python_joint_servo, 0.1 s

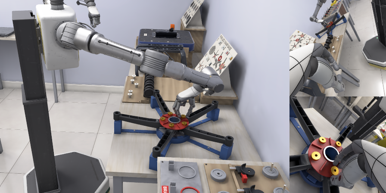R joints 63 58 -83 48 -68 102 17, 576 -443 879, 1 1 -100, -95 33 -1, 28, tips 15 29 134, 26 72 135, 6 73 135, -11 44 71. L joints 79 119 -90 103 145 -77 -90, 365 579 1092, 0 0 -100, -17 99 0, 4, tips 17 -36 122, 19 -66 124, 7 -47 80, -11 -43 71. Torso joints 762. Base. Camera -117 -1516 1620, 36 81 -46, 92 -38 4
right.servo_j([1.091, 1.020, -1.442, 0.832, -1.183, 1.775, 0.297])
right.gripper.move(0.028)
right.move_thumb(0.015, 0.029, 0.134)
right.move_index(0.026, 0.072, 0.135)
right.move_middle(0.006, 0.073, 0.135)
right.move_ring(-0.011, 0.044, 0.071)
left.servo_j([1.387, 2.083, -1.573, 1.805, 2.530, -1.339, -1.575])
left.gripper.move(0.004)
left.move_thumb(0.017, -0.036, 0.122)
left.move_index(0.019, -0.066, 0.124)
left.move_middle(0.007, -0.047, 0.080)
left.move_ring(-0.011, -0.043, 0.071)
torso.move(0.762)
base.move(0.000, 0.000, 0.000)

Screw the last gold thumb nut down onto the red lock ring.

right.servo_j([1.195, 1.009, -1.574, 0.960, -1.378, 1.782, -0.038])
right.move_thumb(0.015, 0.029, 0.135)
right.move_index(0.026, 0.073, 0.136)
right.move_middle(0.007, 0.073, 0.135)
left.servo_j([1.389, 2.085, -1.571, 1.805, 2.531, -1.343, -1.574])
left.move_index(0.018, -0.065, 0.124)
torso.move(0.761)
